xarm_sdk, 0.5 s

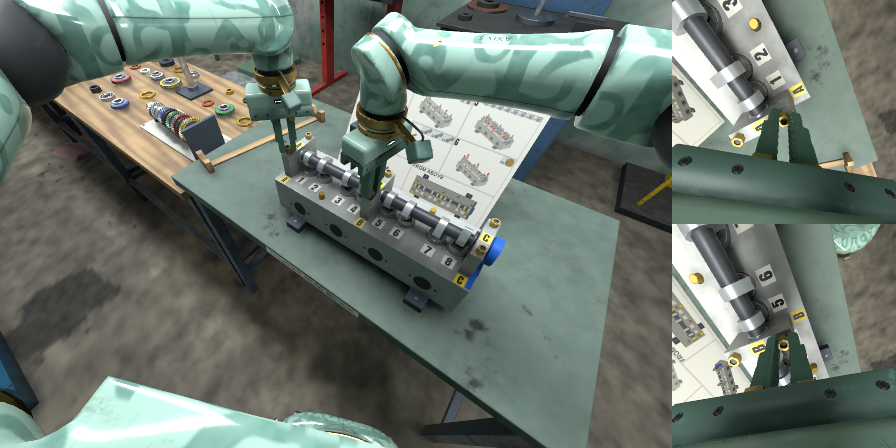R 510 29 187, 0 0 -100, -82 57 0, 12. L 597 214 188, 0 0 -100, -38 93 0, 12. Base. Head 12 52. Camera 154 16 531, 60 13 -79, 21 -98 0
right.set_servo_cartesian([510.0, 28.6, 187.3, 179.9, 0.1, -124.8])
right.set_gripper_position(94)
left.set_servo_cartesian([596.7, 214.0, 187.7, 179.9, 0.1, -157.8])
left.set_gripper_position(94)
base.move(0.0, 0.0, 0.0)
head.move(12.1, 52.0)

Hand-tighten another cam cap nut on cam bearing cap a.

right.set_servo_cartesian([510.6, 27.7, 187.8, 179.9, 0.1, -127.2])
right.set_gripper_position(2)
left.set_servo_cartesian([596.3, 213.7, 187.2, 179.9, 0.1, -171.7])
left.set_gripper_position(2)
base.move(0.0, -0.1, 0.0)
head.move(11.9, 52.0)
